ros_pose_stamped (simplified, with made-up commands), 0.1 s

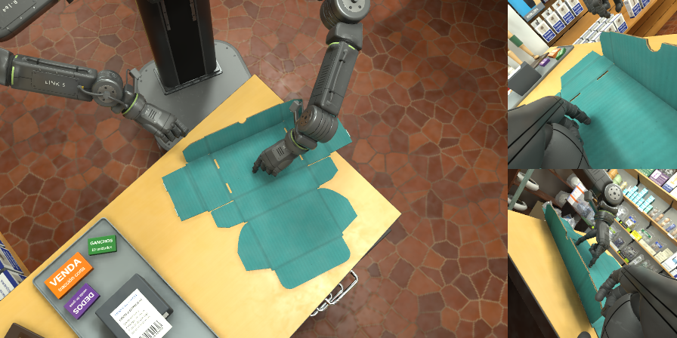R 392 -174 59, 18 16 -97, 73 64 24, 25, tips 13 13 91, 13 65 91, 5 37 62, -8 34 55, -18 33 50. L 550 22 11, -7 -1 -100, -6 100 -1, 59, tips 12 11 102, 13 -86 105, 5 -37 63, -8 -34 56, -18 -33 50. Base. Camera 940 -221 1184, -31 16 -94, 42 91 1
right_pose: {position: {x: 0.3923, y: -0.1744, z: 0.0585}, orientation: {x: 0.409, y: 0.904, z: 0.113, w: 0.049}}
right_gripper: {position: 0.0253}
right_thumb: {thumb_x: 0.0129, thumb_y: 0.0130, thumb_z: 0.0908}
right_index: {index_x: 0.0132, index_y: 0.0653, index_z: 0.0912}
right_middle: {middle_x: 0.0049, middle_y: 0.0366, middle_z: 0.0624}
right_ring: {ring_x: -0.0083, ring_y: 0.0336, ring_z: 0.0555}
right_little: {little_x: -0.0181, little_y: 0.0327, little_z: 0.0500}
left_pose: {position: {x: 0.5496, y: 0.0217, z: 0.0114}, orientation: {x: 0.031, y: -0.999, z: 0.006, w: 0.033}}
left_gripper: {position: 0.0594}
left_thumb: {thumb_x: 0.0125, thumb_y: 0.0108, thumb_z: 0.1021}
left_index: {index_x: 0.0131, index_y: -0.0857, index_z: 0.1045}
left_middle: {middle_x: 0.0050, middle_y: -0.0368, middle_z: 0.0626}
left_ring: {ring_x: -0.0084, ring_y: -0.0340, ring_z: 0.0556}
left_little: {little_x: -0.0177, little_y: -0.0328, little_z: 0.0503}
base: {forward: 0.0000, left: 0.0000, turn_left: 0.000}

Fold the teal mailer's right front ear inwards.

right_pose: {position: {x: 0.4024, y: -0.1755, z: 0.0312}, orientation: {x: 0.399, y: 0.904, z: 0.142, w: 0.061}}
right_gripper: {position: 0.0339}
right_thumb: {thumb_x: 0.0129, thumb_y: 0.0071, thumb_z: 0.0927}
right_index: {index_x: 0.0132, index_y: 0.0712, index_z: 0.0932}
right_middle: {middle_x: 0.0049, middle_y: 0.0359, middle_z: 0.0625}
right_little: {little_x: -0.0179, little_y: 0.0327, little_z: 0.0501}
left_pose: {position: {x: 0.5473, y: 0.0226, z: 0.0010}, orientation: {x: 0.030, y: -0.999, z: 0.000, w: 0.037}}
left_gripper: {position: 0.0444}
left_thumb: {thumb_x: 0.0166, thumb_y: 0.0071, thumb_z: 0.1023}
left_index: {index_x: 0.0146, index_y: -0.0754, index_z: 0.1066}
left_middle: {middle_x: 0.0054, middle_y: -0.0361, middle_z: 0.0633}
left_ring: {ring_x: -0.0088, ring_y: -0.0337, ring_z: 0.0562}
left_little: {little_x: -0.0183, little_y: -0.0329, little_z: 0.0501}
base: {forward: 0.0000, left: -0.0001, turn_left: 0.000}
